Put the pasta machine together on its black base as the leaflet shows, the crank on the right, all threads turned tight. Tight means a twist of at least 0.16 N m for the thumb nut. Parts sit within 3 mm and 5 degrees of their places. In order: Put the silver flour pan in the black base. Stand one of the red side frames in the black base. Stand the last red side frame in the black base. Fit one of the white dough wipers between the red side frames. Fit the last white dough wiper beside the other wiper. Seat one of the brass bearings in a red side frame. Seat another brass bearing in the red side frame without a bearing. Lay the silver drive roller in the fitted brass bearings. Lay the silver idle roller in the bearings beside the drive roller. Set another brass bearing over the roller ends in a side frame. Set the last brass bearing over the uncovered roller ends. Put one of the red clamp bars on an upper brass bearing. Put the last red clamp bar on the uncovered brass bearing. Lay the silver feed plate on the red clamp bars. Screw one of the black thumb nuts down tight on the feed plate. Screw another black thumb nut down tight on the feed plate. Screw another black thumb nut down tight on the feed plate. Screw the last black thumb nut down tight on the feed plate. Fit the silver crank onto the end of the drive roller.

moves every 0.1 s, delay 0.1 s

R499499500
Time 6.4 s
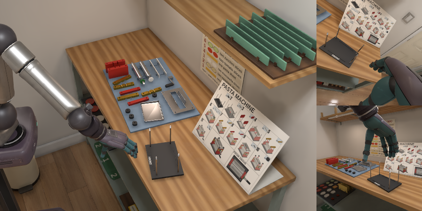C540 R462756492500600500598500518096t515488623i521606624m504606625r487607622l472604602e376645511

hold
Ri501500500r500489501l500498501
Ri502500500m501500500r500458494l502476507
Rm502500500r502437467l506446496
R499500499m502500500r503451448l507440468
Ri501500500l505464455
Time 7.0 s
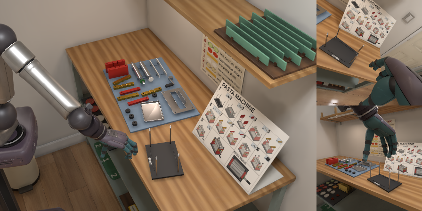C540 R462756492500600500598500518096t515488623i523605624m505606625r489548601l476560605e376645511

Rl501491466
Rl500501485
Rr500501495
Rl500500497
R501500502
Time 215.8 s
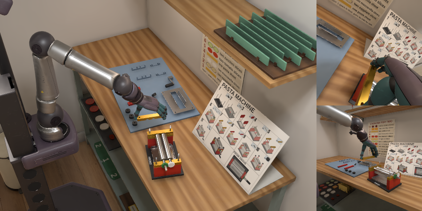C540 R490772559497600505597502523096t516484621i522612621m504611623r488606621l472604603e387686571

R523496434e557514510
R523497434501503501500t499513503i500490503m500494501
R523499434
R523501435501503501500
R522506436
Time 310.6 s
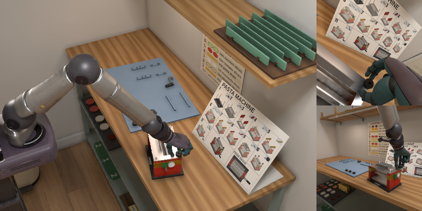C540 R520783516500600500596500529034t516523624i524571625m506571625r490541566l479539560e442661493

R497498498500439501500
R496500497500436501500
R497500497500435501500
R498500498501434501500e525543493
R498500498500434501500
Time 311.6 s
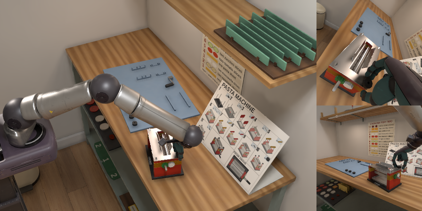C540 R520783515499600500480500598034t516523624i524571625m506571625r490541566l479539560e456683496

hold
R499499501500502500500t499504500i500496500m500495500
R499499501500505500500t499511500i500489500m500488500
R499499501500510499500t500511500i500489500m500489500
R499499500500518499500t500501500i499500500m500499500
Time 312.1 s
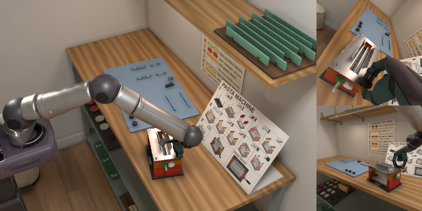C540 R520783515499600500485500599020t514528625i524563625m507563626r490541566l479539560e455682496

R499499500501533499500t501507498i499501499m500499498r500500499l500500499
R499500501501548500500t502514495i499498498m499495496r500500497l500500497e482465501
R498499501501560500500t503516495i499495498m499494497l501500497
R498499502500565500500t503516495i499493498m499492497r500500497
R498498502500566500500m500493498r500500497l501501498
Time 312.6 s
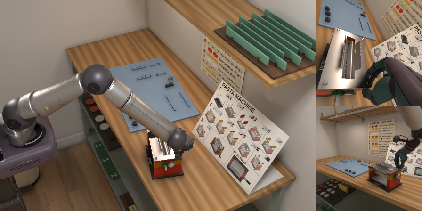C540 R520783515500600501547499588018t514529624i523563624m506563624r490541563l479539557e448669496

R498498502500564500500l500500498
R498498502500552500500t503517495i500495499r500500497l500500498e485480509
R498499502499539500500l500500498
R499498502499529500500r500501497l500501498e494493501
R498499503500525500500e496495506
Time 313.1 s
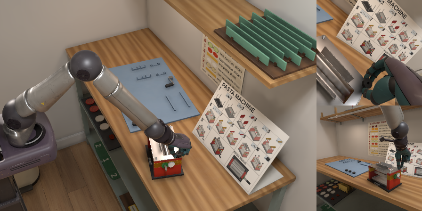C540 R520783515500600501592500539018t514529624i524563625m506563625r490541559l479540553e443661498

R498499502500524500500
R498500503500526500500r500501498l500501499
R499499503499532500500
R499499503500539500500
R500498503500548500500
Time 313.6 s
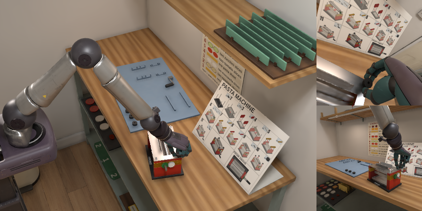C540 R519783515499600501600501495018t514530624i524563625m506564625r490542556l478541552e440660519

R500499503500555500500
R501499503499561500500
R501499503499564499500e505520526
R501499503499566499500e516522504
R501499502500566500500e526526486
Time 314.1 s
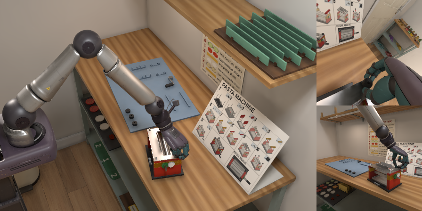C540 R520783516500600500563500422018t514530624i524563625m506564625r490542556l478541552e440666536

R501499502500566500500t504515496i499493498m500491497r499501500l500501499e533533472
R502499502500566500500e537542466
R502499502500566500500e538550460
R502499501500566500500e537558456
R501499500501566500500e533563460
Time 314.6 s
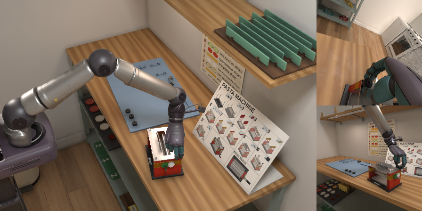C540 R520783516500600499474500403018t514531624i524564625m507564626r490543556l478542551e454682522

R501499499501567500500e527568467
R501499499501556500500
R500499499501535500500
hold
R500498499500505499500
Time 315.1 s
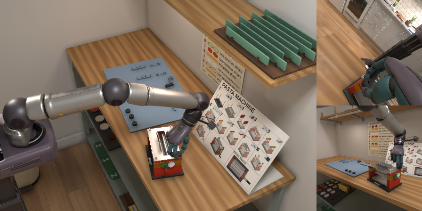C540 R520783516499600500420500440018t515531624i524564625m507564626r490543556l478542551e461701514

Rt502511497i498493498m499492497
Rt502513496i498492498m499491496
Rt502511497i499494498m500493497
R500499500500499500500t501504499i500498499m500498499
R500499500500497500500t500499500i501501500m500501500
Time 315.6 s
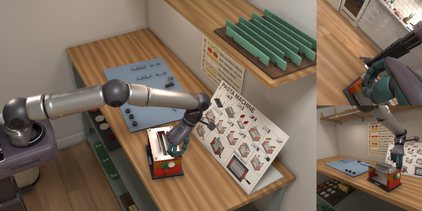C540 R520783516500600500419500442019t515531624i524565625m507564626r490543556l478542551e461701514

R500499499500490500500t500497500i500503500m500503500
R500499499500482500500t500495500i500505500m500505500
R499499500500465500500t500493500i500507500m500507500r500498503l501498503
R499499501500449500500i500503500m500505500r501497504l500499503
R498499501500437500500m500502499r500498507l501498506
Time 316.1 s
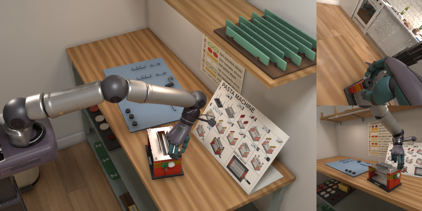C540 R521783516500600500443500418034t515523624i524572625m506572626r490541559l478541553e459693515

R498499500500432500500l500499504
R498499500500431500500m500499500r500500504
R497499500500430500500l500500502
R497499501500430500500r500500502
R497499501500431500500
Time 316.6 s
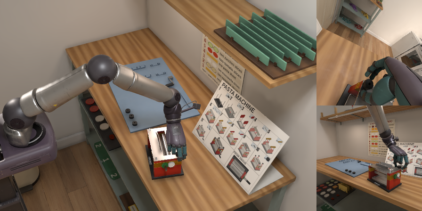C540 R520783516500600500537500407034t515522624i524571625m506571625r490540565l478540558e450671510

R497500500500431500500l501500501
R497500500501431501500
R497500500501431501500
R497499499501431501500
R498499498501431500500
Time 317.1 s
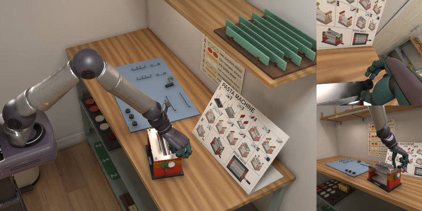C540 R520783516499600499598501480034t515522624i524571625m506571625r490540566l479539559e443661499

R499500498501431500500
R499500498501431500500
R499499498501432500500
R499499497501432500500
R500500496501432501500
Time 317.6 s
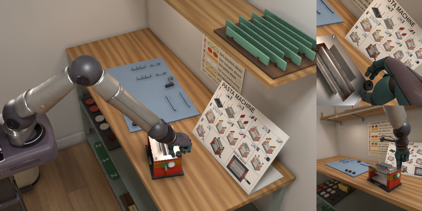C540 R519783517500600499571501571034t515522624i524571625m506571625r490540566l479539559e444664491

R500500495501431501500e526543493
R501500496501431501500e528550500
R501500497501431501500
R501500498500435501500
R500500498500454501500
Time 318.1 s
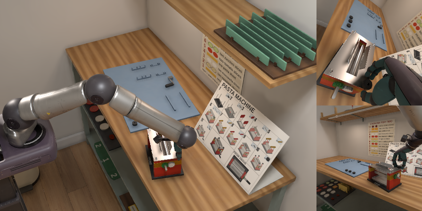C540 R520783515500600500480500598034t515522624i524571625m506571625r490540566l479539559e455683491

R500499499500475500500
hold
R499499500
hold
hold
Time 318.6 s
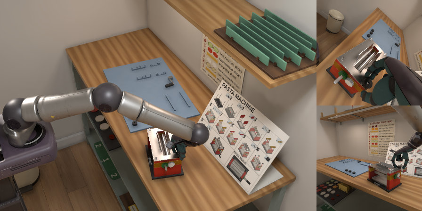C540 R520783515500600499459500591034t515522624i524571625m506571625r490540566l479539559e458689493

R499500501500502500500t500511500i500490500m500488500
R499499501500504500500i500489500
R499499501501510500500t500511500i500490500m500494500
R499499500501517500500t500500499i499500500m500498499
R499499500501532500500t501507498i499499499m500495498r500500499
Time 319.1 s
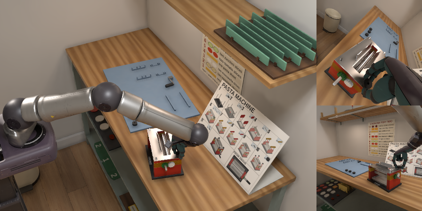C540 R520783515499600500467500595019t514529625i524563626m506564626r490540566l479539559e457687492

R498499500500546500500t502513496i498496498m499492497r500500497l500500497
R498499501500557500500m499494497e477454494
R498499501500561499500t502513496i499494498m500493497r500500497
R498499501500562499500t502514496r500500497l501501498
R498499501500562500500t502516495i499493498m500493497l501501498
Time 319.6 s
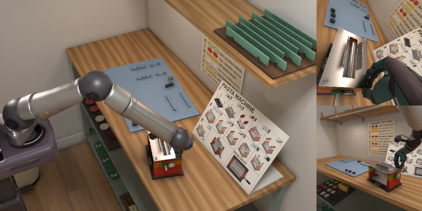C540 R520783516500600501540500591018t515529624i524562625m506562625r490540562l479540556e448671489

R498498501500563500500t502518495m499492497r500500497l501501498
R498498502500563500500l500500498
R499498502499563500500i499493498r500501497l500500498
R499499502499562500500l500500498e494492504
R499499502499562500500
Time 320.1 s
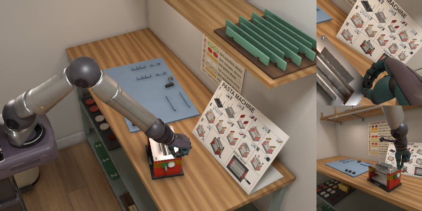C540 R520783516500600501597500525017t513530624i524561625m505562625r490541558l479541552e442661491

R499499502500562500500t504518494r500501499l500501499
R499499502500562500500
R499499502500559500500
R499499503499542500500t504517495m500491497r499501499
R499499503499523500500
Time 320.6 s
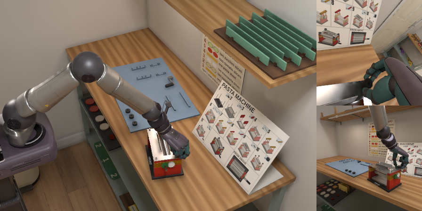C540 R520783516500600501584500445017t514531624i524562625m505562626r490542557l478542551e445664500

hold
hold
hold
R500499502501504500500t503519493i498489496m500488494r500501500
R501499502501510500500t504530487i497483494m500483492
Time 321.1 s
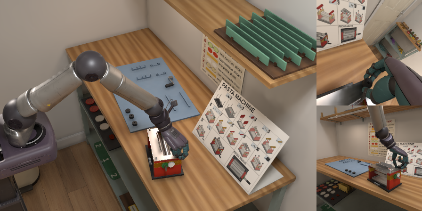C540 R519783516500600500579500439017t515531624i524563625m505563626r490542556l478542551e445664502

R501499502501520500500t505534484i496481492m500481490
R501498502500529500500t505535484i496480493m499481491
R501498502500536500500
R501499502500538500500r500500499
R500499501500539500500i497481492m502482491
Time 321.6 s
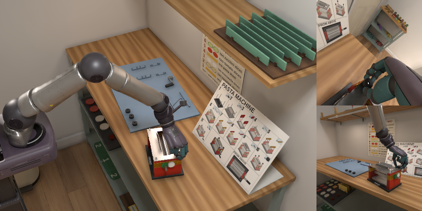C540 R520783516500600500553500415014t513532624i523562625m503561625r490543556l478542551e448668505

R499499501500540500500
R499499501500540500500
R499499501500540500500t511535483m500480490
R499498501500540500500
R498498501500539500500t516535484
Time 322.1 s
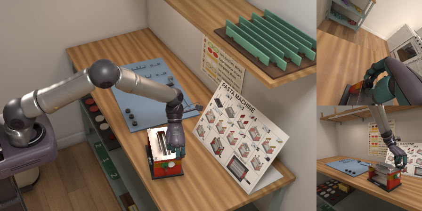C540 R520783516501600500494500400013t506533623i524560625m503562626r490543556l478542551e455680511

R498498501500532500500
R498498502501524500500
R499498501501517500500t518533484i497481492
R499498501501514500500i496480492m503484492
R499498501500510499500t519531485i495480491
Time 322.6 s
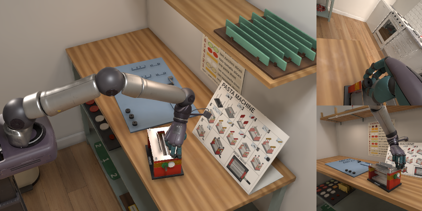C540 R520783516500600500460500408010t506535622i526561625m504559625r490543556l478542551e458688512

hold
Rt519529486i495480492m499485492
hold
Rt519528487m498486493
Rt520528487
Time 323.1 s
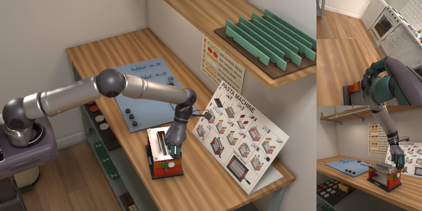C540 R519783516500600499456499410011t509535623i526563626m506560625r490543556l478542551e458689512

hold
hold
Rt510515495i497489496m500493497
R502497499t499500500i500499500m501500500
R503497499t499498500i500502500m500502500
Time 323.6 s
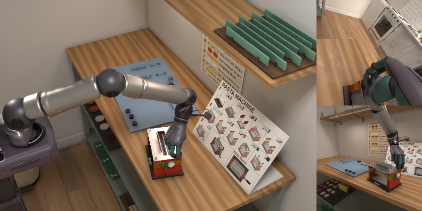C540 R519783516500600499456499410013t509535623i526564626m505560625r490543556l478542551e458689512

Rt500496500i500504500m500503500
Rt503489500i500509499m500509499r500499502l500499501
Rt505488501i498510499m501511499r500497503l500498504
Rt504492501i498505499m501510499r500498506l500499503
Rt503497501i498499500m501504500r500499504l501499505
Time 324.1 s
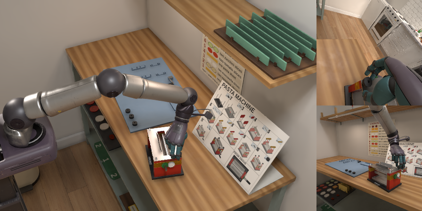C540 R520783516501600500455500410037t513522624i525575625m506574625r490540560l478540554e458689512

Rm500499500
Rr500500502l501499504
R499499499t501500500i500499500r500500502l500500502
Rm500499501r500500502l500500502
R499499498r500500502
Rr500500502
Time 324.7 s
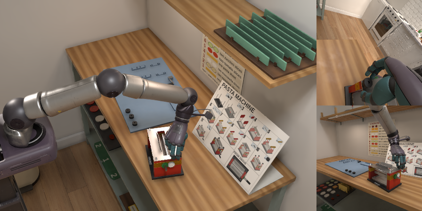C540 R520783516501600500456500410036t515521624i524573625m506572626r490540565l478539559e458689512

R499499498
hold
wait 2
R498488500500499500500
R497475503500497500500
R491457511500490500500
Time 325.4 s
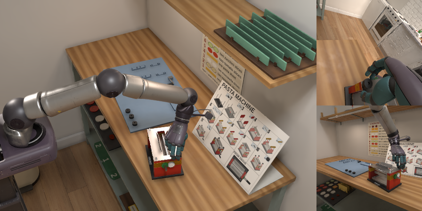C540 R520781516501600500456500410036t515521624i524573625m506572626r490540566l478539560e457687512

R484449523500480500500
R473456541500465500500
R464472555500452501500
R458489565500444501500
R456499569500440501500
